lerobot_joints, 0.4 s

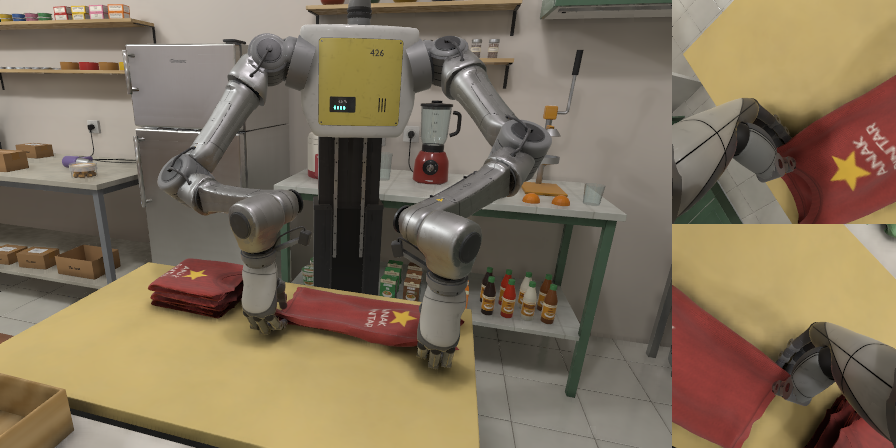R joints 25 35 -43 101 49 -97 69, 492 -195 27, -65 23 -72, 68 -24 -69, 17, tips 16 33 134, 26 68 136, 6 65 134, -11 68 131. L joints 57 22 -73 69 68 -80 37, 604 91 30, -65 23 -72, -68 24 69, 20, tips 16 -33 134, 25 -69 136, 7 -70 135, -11 -71 132. Torso joints 850. Base. Camera 1266 -140 472, -95 7 -31, 7 100 2
{"right_j1.pos": 25.2, "right_j2.pos": 34.6, "right_j3.pos": -42.9, "right_j4.pos": 101.4, "right_j5.pos": 48.7, "right_j6.pos": -96.6, "right_j7.pos": 69.1, "right_grip.pos": 17, "right_thumb_x.pos": 15.7, "right_thumb_y.pos": 32.8, "right_thumb_z.pos": 134.0, "right_index_x.pos": 26.2, "right_index_y.pos": 67.7, "right_index_z.pos": 135.8, "right_middle_x.pos": 6.1, "right_middle_y.pos": 65.1, "right_middle_z.pos": 133.6, "right_ring_x.pos": -11.2, "right_ring_y.pos": 67.7, "right_ring_z.pos": 131.5, "left_j1.pos": 57.4, "left_j2.pos": 22.4, "left_j3.pos": -72.9, "left_j4.pos": 68.8, "left_j5.pos": 68.0, "left_j6.pos": -80.3, "left_j7.pos": 37.1, "left_grip.pos": 20, "left_thumb_x.pos": 15.6, "left_thumb_y.pos": -32.6, "left_thumb_z.pos": 133.8, "left_index_x.pos": 25.4, "left_index_y.pos": -68.9, "left_index_z.pos": 135.9, "left_middle_x.pos": 6.7, "left_middle_y.pos": -69.6, "left_middle_z.pos": 135.0, "left_ring_x.pos": -11.2, "left_ring_y.pos": -71.2, "left_ring_z.pos": 131.7, "t1.pos": 849.7, "forward.pos": 0.0, "left.pos": 0.0, "turn_left.pos": 0.0}

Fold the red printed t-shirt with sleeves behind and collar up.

{"right_j1.pos": 25.0, "right_j2.pos": 34.8, "right_j3.pos": -42.7, "right_j4.pos": 102.3, "right_j5.pos": 48.9, "right_j6.pos": -97.1, "right_j7.pos": 69.5, "right_grip.pos": 32, "right_thumb_x.pos": 14.7, "right_thumb_y.pos": 26.9, "right_thumb_z.pos": 134.0, "right_index_x.pos": 24.7, "right_index_y.pos": 74.0, "right_index_z.pos": 135.7, "right_middle_x.pos": 7.1, "right_middle_y.pos": 79.8, "right_middle_z.pos": 135.9, "right_ring_x.pos": -11.2, "right_ring_y.pos": 73.7, "right_ring_z.pos": 131.4, "left_j1.pos": 57.3, "left_j2.pos": 22.7, "left_j3.pos": -72.8, "left_j4.pos": 69.4, "left_j5.pos": 68.0, "left_j6.pos": -80.6, "left_j7.pos": 37.4, "left_grip.pos": 32, "left_thumb_x.pos": 14.6, "left_thumb_y.pos": -25.6, "left_thumb_z.pos": 133.8, "left_index_x.pos": 24.3, "left_index_y.pos": -74.8, "left_index_z.pos": 134.9, "left_middle_x.pos": 6.7, "left_middle_y.pos": -74.6, "left_middle_z.pos": 135.0, "left_ring_x.pos": -11.1, "left_ring_y.pos": -74.4, "left_ring_z.pos": 131.7, "t1.pos": 849.5, "forward.pos": -0.1, "left.pos": 0.0, "turn_left.pos": 0.0}
